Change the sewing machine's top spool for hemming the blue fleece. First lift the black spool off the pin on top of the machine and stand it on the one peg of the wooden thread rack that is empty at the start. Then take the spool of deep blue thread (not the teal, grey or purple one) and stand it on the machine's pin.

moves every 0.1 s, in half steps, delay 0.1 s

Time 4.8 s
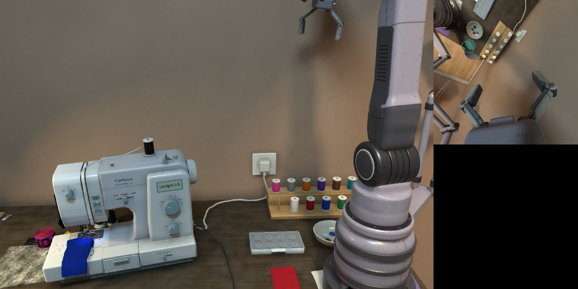C521 R565521501498598521420486558092

hold
R491504505501504502500
R477512512502508503495
R454524521504514507500
R433532529507522512493
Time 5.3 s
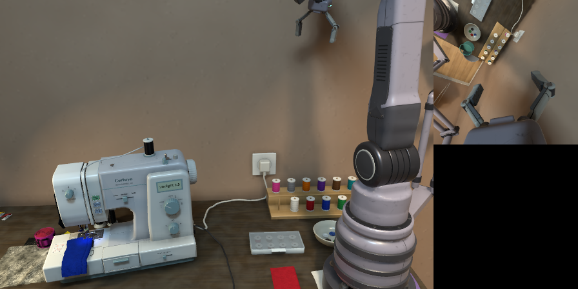C521 R561523503497597522423483562087

R420538530508526516500
R411542526505528520494
R405544520505528520500
R403544514503528521494
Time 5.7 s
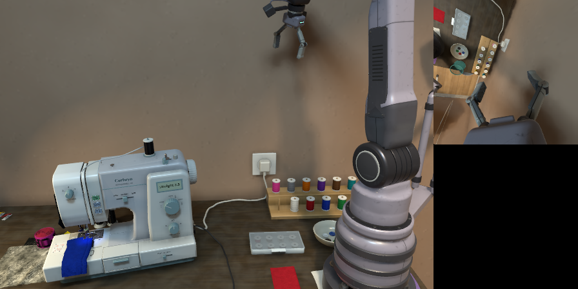C521 R543532509489595528440471575078

R403542505502526522500
R404542499500526523494
R403544493498526524500
R403542486498526524494
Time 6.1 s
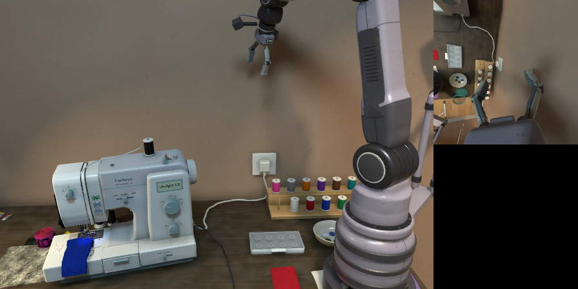C521 R521542509479592532462462584069

R405542478496526524500
R407542474494524525494
R410540468492522526500
R411540460489522525494
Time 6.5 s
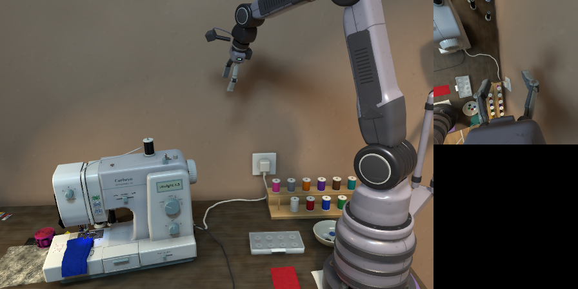C521 R500551504469589534486460591060

R412540455489522525500
R416540450489522525494
R419540444485522525500
R422540440482520525494
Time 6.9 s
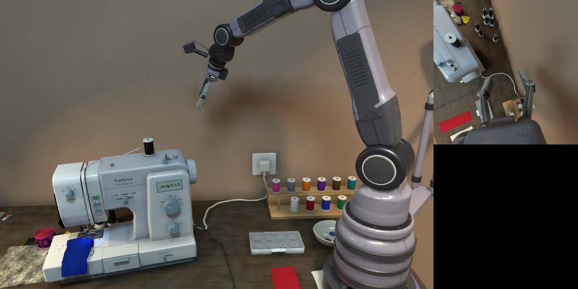C521 R481560493458585532508468594051

R426540435482520525500
R430538430481520523500
R436538429480518521500
R444534431480516521500
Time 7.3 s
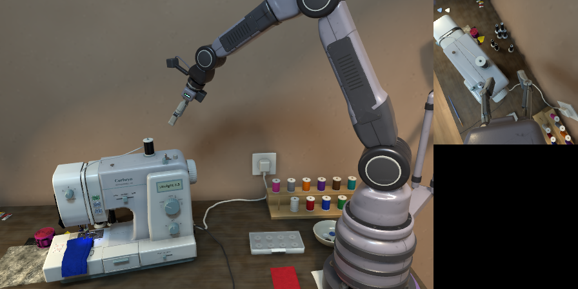C521 R464569478447580528527485595046

R456526442483512518500
R470518458488508512500
R485510474492504507500
R495504491497502502500
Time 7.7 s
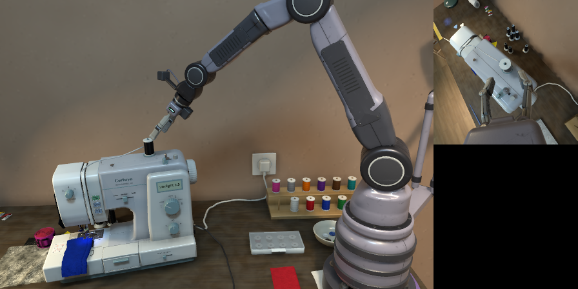C521 R456574467440577524536499593046

hold
hold
hold
R494508506
R486516511
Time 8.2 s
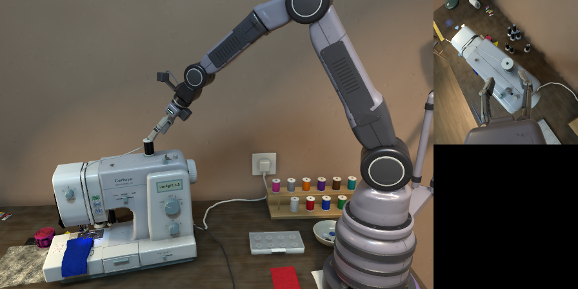C521 R456574467440577523536500593046

R477528516500502500500
R470536520
R468540521
R471538518
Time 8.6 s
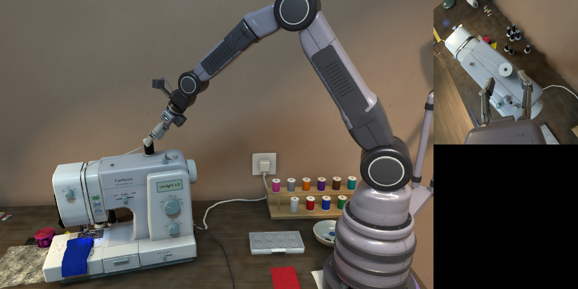C521 R451580470441577524537500593046

R478528511
R487518506501502502494
R492510502
R497506502500500500500
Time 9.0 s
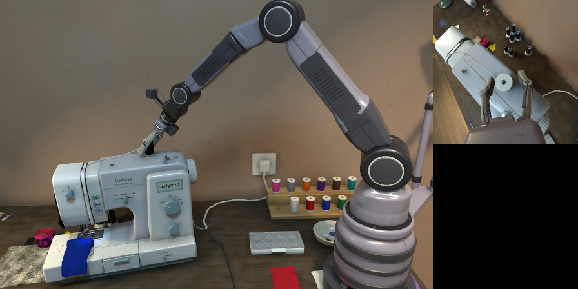C521 R446587473440576524538500593046

hold
hold
hold
R500500500500500500460
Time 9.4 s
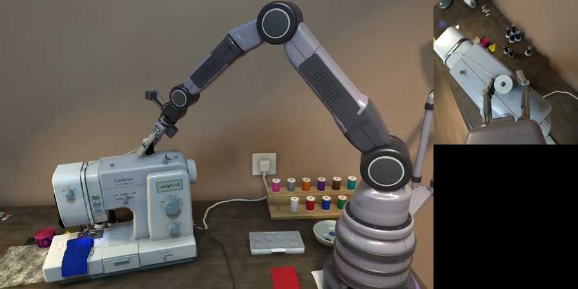C521 R445587473440576524538500593040

hold
hold
hold
hold
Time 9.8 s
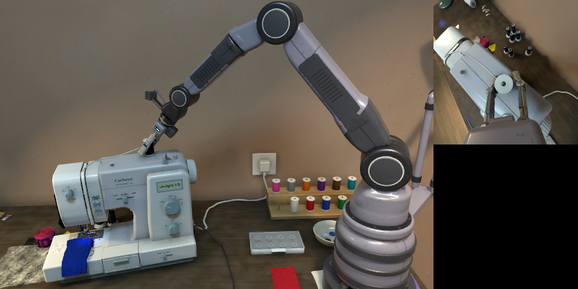C521 R445587473440577524538500593026

hold
hold
hold
R501488502
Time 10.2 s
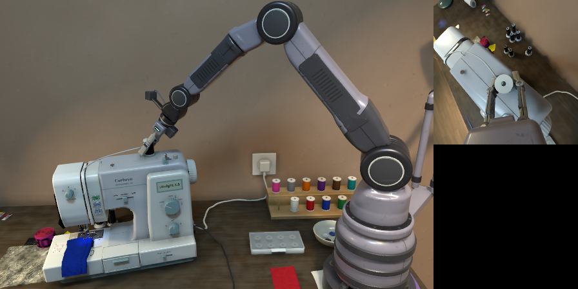C521 R445587473440577524538500593025

R501476502
R501462502
R501448502
R499434503
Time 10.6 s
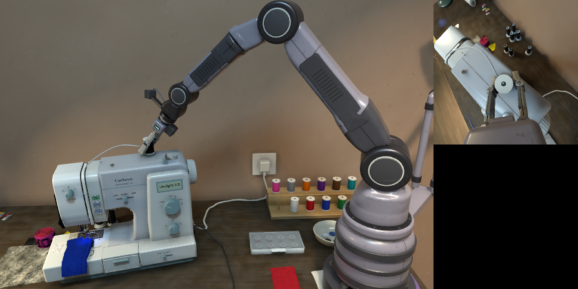C521 R445586472441577524537500593025

R499428503
R500432500
R503464498
R499490498
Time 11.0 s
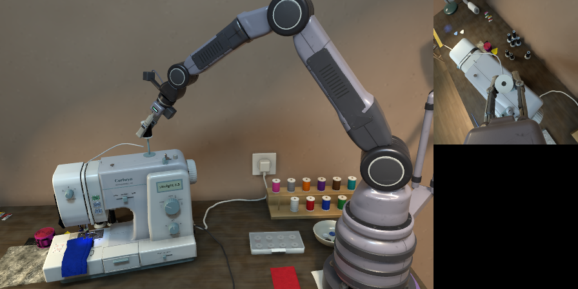C521 R445573473440576524538500593025

R496508500
R498508501
hold
R503500501
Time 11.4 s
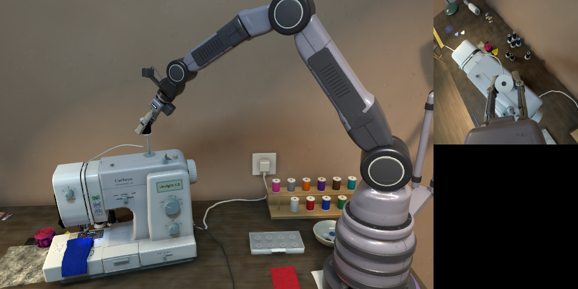C521 R445572473440576524538500593025

R517500509500502500500
R535500519500506500500
R560498529500510500500
R580498536500514500500
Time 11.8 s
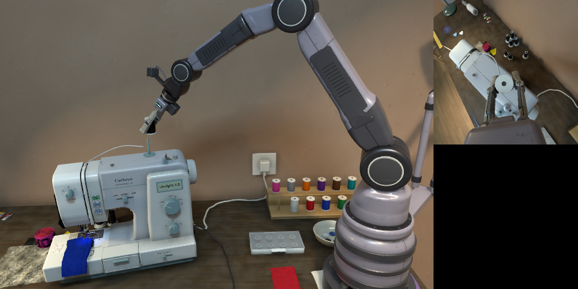C521 R449572475441576526540500592025

R593498538499516498500
R596498536499516498500
R600502533500518500500
R598510532502518499500
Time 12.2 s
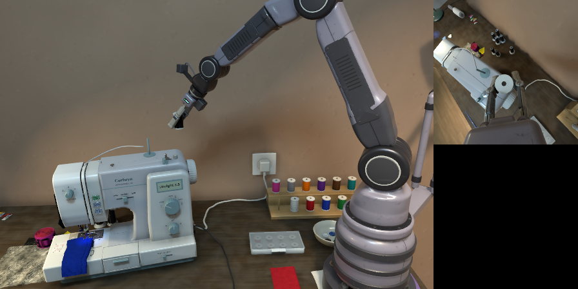C521 R469572483444577532550500587025

R596524528502518499500
R592538529500520500500
R588550529500520500500
R582560528499518498500
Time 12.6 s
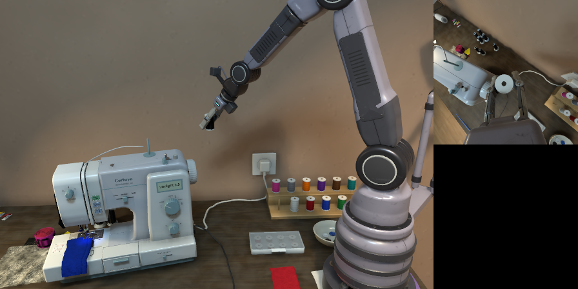C521 R490577489449576540562500579025

R577566526499518498500
R573570524500518500500
R570574523502520499500
R570576523502524499500
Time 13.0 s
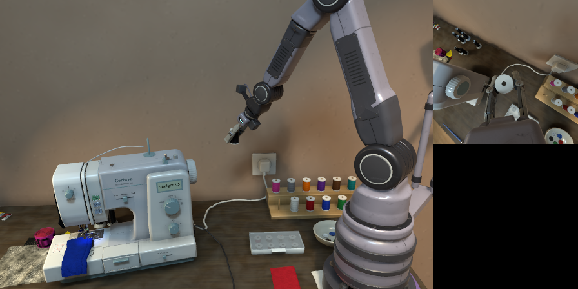C521 R507591495455577546572500569025

R569576521500528500500
R563574520500532500500
R559572520499534498500
R558572519499536498500
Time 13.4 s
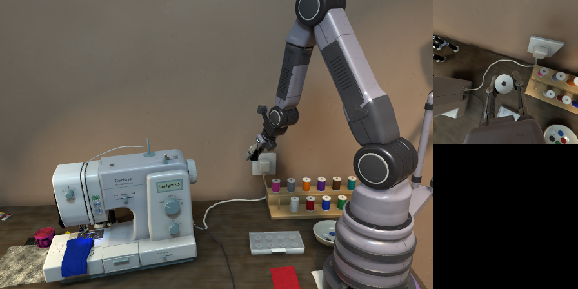C521 R521608500466576555585500553025

R557574517500536500500
R554578516502534499500
R547582512502530499500
R537582508500522500500
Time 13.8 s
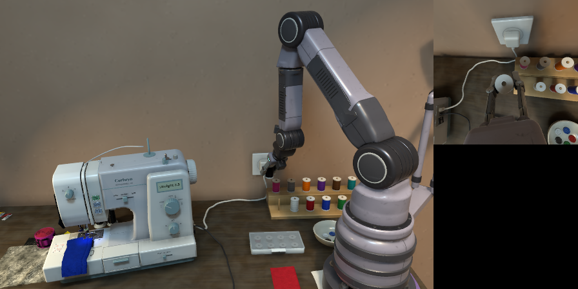C521 R534625504482577562596500528025

R524566504500512500500
R510544501
R503522501500502500500
R500508500
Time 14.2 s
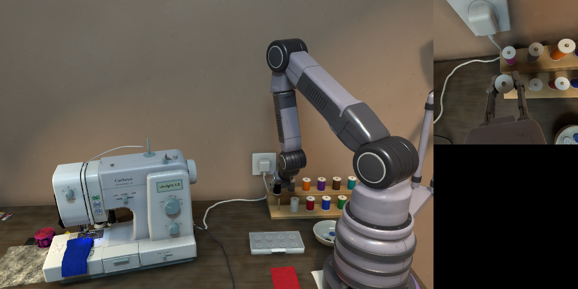C521 R540640505489576563598500518025

hold
hold
R504500500497500499500
R506504499
